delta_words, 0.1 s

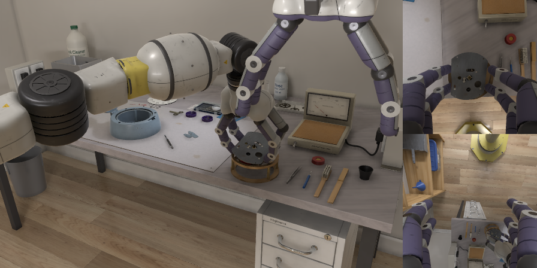R 182 242 602, 0 100 0, -91 0 41, 202, tips 29 -117 235, 29 116 235, -29 116 235, -29 -116 235. L 144 554 1065, 17 95 27, 84 0 -54, 97, tips 29 62 234, 29 -61 234, -29 -60 234, -29 58 235. Camera 642, -2 43 90, 100 4 0

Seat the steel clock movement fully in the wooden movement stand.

R right 0 L up 1 tipaway 0 open 29t500515500i500485500m500482500r500519500
